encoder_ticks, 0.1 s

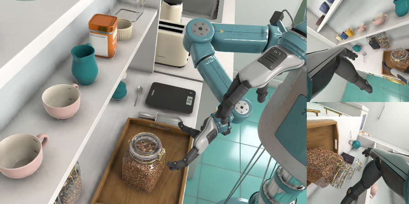R joints 94 40 -118 128 3 -89 38, 502 -201 219, 65 -64 -41, 70 71 0, 96, tips 15 -36 106, 21 130 107, 4 130 108. L joints 124 1 -81 74 82 -97 72, 470 -55 487, 0 0 -100, -100 0 0, 96, tips 15 12 123, 21 -106 124, 4 -106 125. Torso joints 431. Camera 873 180 857, -44 -60 -67, -85 52 9
3117,2498,710,3507,2087,1038,2476,96,15,-36,106,21,130,107,4,130,108,3461,2054,1125,2885,2982,947,2869,96,15,12,123,21,-106,124,4,-106,125,431

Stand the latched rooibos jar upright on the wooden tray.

done
